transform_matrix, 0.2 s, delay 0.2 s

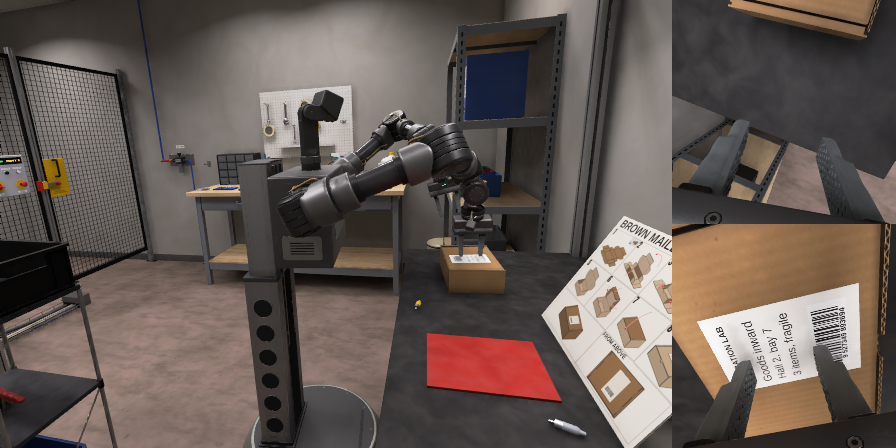R 548 -4 95, 4 20 -98, -100 4 -3, 47. L 520 219 179, 24 -1 -97, -97 4 -24, 55. Base. Camera 281 -1149 476, -13 96 -24, 99 13 -5
right matrix: -0.038 -0.999 0.036 0.548 -0.978 0.045 0.202 -0.004 -0.203 -0.028 -0.979 0.095; gripper: 0.047
left matrix: -0.045 -0.969 0.242 0.520 -0.999 0.044 -0.011 0.219 0.000 -0.242 -0.970 0.179; gripper: 0.055
base: 0.000 0.000 0.000

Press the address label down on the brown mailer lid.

right matrix: -0.038 -0.999 0.034 0.544 -0.978 0.044 0.202 -0.003 -0.203 -0.026 -0.979 0.082
left matrix: -0.045 -0.969 0.242 0.521 -0.999 0.044 -0.010 0.219 -0.001 -0.242 -0.970 0.178
